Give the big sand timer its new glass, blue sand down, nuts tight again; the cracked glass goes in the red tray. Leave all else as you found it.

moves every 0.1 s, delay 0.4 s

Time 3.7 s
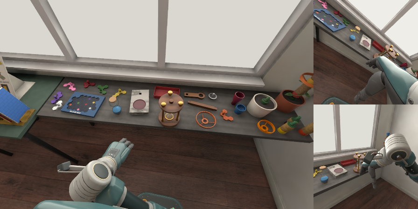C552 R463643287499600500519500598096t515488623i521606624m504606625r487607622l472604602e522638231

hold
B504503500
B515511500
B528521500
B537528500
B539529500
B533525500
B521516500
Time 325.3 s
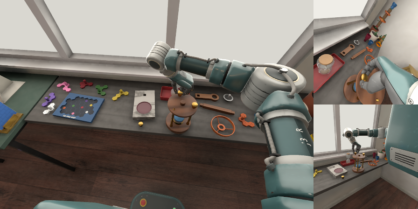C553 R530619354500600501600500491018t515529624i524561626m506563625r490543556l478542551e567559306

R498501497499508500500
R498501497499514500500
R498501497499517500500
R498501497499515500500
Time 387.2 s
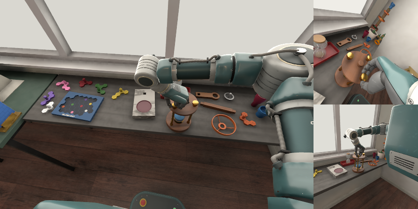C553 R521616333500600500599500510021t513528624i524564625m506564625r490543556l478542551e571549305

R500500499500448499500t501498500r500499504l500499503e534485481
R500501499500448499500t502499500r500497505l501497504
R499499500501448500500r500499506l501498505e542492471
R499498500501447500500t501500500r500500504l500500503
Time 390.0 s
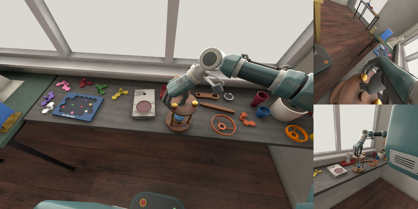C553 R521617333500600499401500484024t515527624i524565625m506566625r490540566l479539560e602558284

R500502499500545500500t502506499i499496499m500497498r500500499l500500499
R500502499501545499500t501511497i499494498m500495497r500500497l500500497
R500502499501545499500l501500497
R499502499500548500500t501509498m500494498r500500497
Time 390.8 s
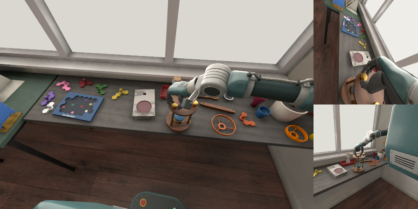C553 R521617333500600500441501581019t515530624i524563625m507563625r490540563l479539557e608550278

R498502499500548499500
R498502499499542499500
R499502499499536499500t502510497i499495499m499496498r500501498l500501498
R499501498499531499500
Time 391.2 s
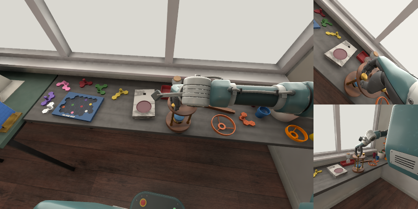C553 R521617333499600500510500599019t515529624i524563625m507563625r490540559l479540554e599556288

R499501498499527499500
R499501499500522499500r499501499l500501499
R499501499500516499500
R499501498499509500500
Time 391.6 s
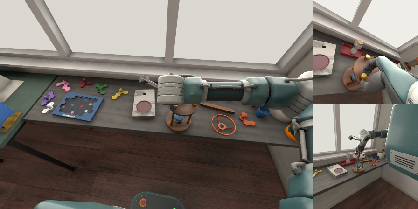C553 R521617333499600501557500582019t514529624i524562625m506563625r490541557l479540552e589559296

Rm500496499r500502499
hold
hold
R499501499499503499500
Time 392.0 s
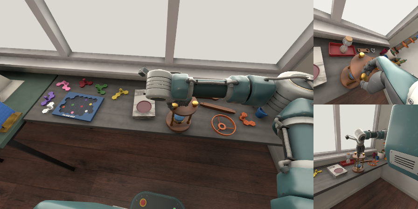C553 R521617333500600501579500561019t514529624i524562625m506563625r490542556l478542551e581563300

R499501499499510499500
R498501498500515500500
R498501499500517500500
R499501498499514500500
R499501498499508500500
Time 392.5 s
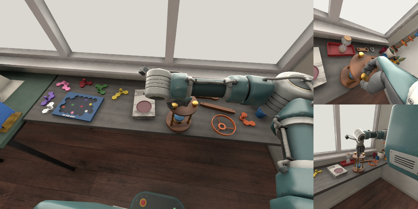C553 R521617333500600500582500558019t514529624i524562625m506563625r490543555l478542551e580564301

hold
hold
hold
R499501499499506500500
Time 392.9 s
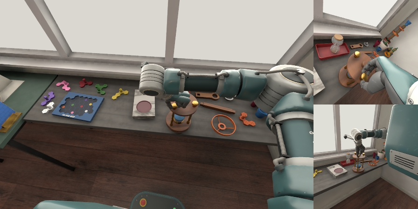C553 R521617333500600501592500540019t514529623i524563625m506563625r490543555l478542551e576560303

R499501499499513500500t504510498
R498501498500517500500
R498501498500517500500
R499500499499511500500
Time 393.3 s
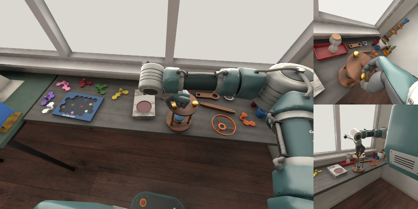C553 R521617333500600500594500535019t514529623i524562625m506563625r490543555l478542551e575559303

hold
hold
hold
R499501498500504500500
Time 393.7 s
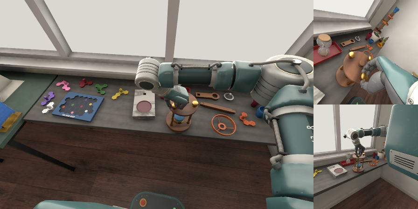C553 R521617333500600501599500514019t514529624i524563625m506563625r490543555l478542551e572555305

R498501498500508500500
R498501499500511500500
R499500498500513500500t505510498i498494498m500496499
R499500498500514500500
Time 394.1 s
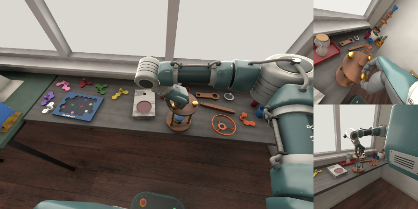C553 R521617333500600500599500511018t514529624i525563625m506563625r490543555l478542551e572555305

R498501499500514500500
R499501499499512500500
R499501499499507500500
hold
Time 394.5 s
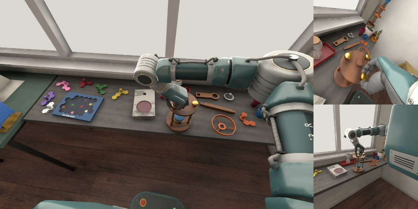C553 R521617333500600501600500493018t513530624i524563625m506563625r490543555l478542551e569553305

Rt507510497
hold
hold
Rt504506499i499497499m500498499e499494500
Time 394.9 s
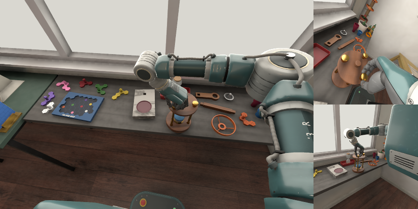C553 R521617333500600500598500482018t513530624i524563625m506563625r490543555l478542551e568552306

R499500499t500501500i500499500m500499500
Rt500499500i500501500m500501500
Rt500499500i500502500m500502500
Rt501498500i500502500m500503500
Rt501498500i500503500m500503500
Rt502492500i500508500m500508500r500499502l500499501
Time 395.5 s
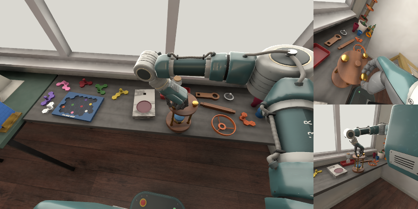C553 R521617333500600500598500482019t512529624i524563625m506563625r490543555l478542551e568551306

Rt502494500r500498506l501498505
Ri499505500r500499504l500499504
Rr500497504l500500504
R498496499r500498504l500499504
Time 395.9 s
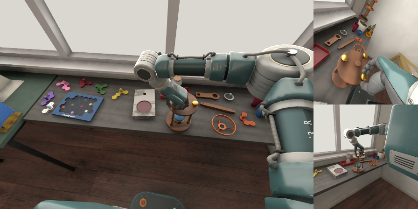C553 R521617333500600500598500482026t513526624i525566625m506567625r490543556l478542551e568551306

R498488498501498500500t501499501l501499504e499484499
R500478497501493500500e501466496
R504467496501487500500r500500502e505455491
R513465492500480500500l500500501e513450484
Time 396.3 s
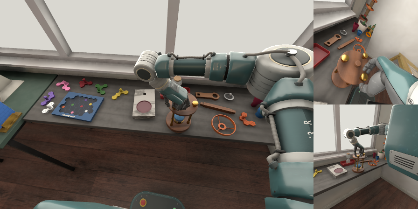C553 R521617333500600500598500482037t514521624i524573625m506573625r490540561l478540556e568550306

R525471486500473499500r500501501e524446474
R535479482500469499500r500501501e533448464
R539485479500468500500e544465459
R539489478500470500500e552484457
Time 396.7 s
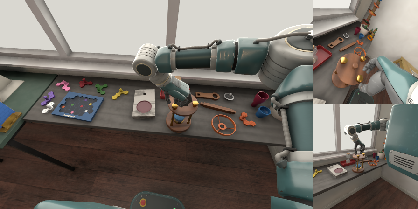C553 R523606332500600501600500496038t515520625i524573625m506573625r490539565l479539559e571532302

R537491480500474499500e553499457
R531492483500480499500e547509461
R522494487500488499500
R513496492500495499500
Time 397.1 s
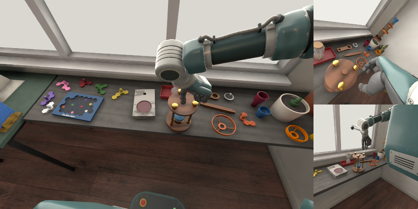C553 R538598324499600501591501541038t515520625i524573625m506573625r490540566l478539560e589516285

hold
R499500499500500500500
hold
hold
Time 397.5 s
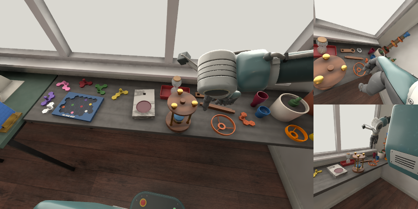C553 R550595318499600501578500563038t515520625i524573625m506573625r490540566l478539560e603519272

hold
R499499499
hold
hold
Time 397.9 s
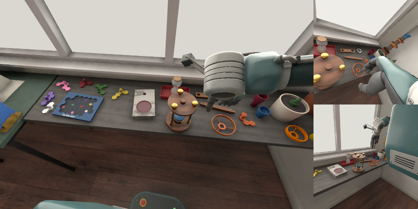C553 R551595317499600500577500564038t515520625i524573625m506573625r490540566l478539560e604519271

hold
hold
hold
hold
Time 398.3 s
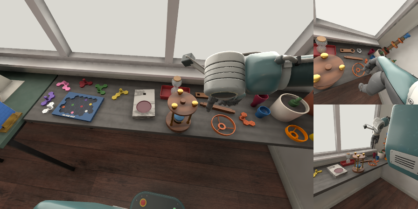C553 R551595317499600500577500564038t515520625i524573625m506573625r490540566l478539560e604519271

hold
hold
hold
hold
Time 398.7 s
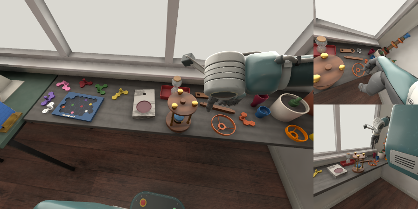C553 R551595317499600500577500564038t515520625i524573625m506573625r490540566l478539560e604519271

done
